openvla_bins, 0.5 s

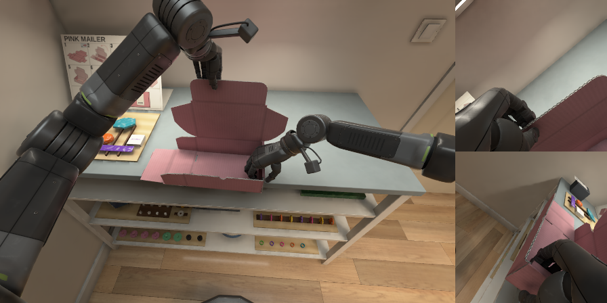R 106 84 630, 0 69 72, -100 -5 5, 24, tips 15 29 123, 20 68 125, 4 68 124, -12 67 121, -27 69 109. L -35 -172 533, 2 61 79, -14 78 -61, 0, tips 17 -46 120, 21 -57 124, 5 -57 124, -12 -57 123, -27 -63 108. Base. Head 2 45. Camera 1408, 0 -69 -73

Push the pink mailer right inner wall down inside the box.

128 92 90 128 128 128 70 128 128 128 129 127 128 128 127 129 128 128 128 128 128 128 128 128 128 128 128 128 0 128 128 128 128 128 128 128 128 128 128 128 128 128 128 128 128 128 128 128 128
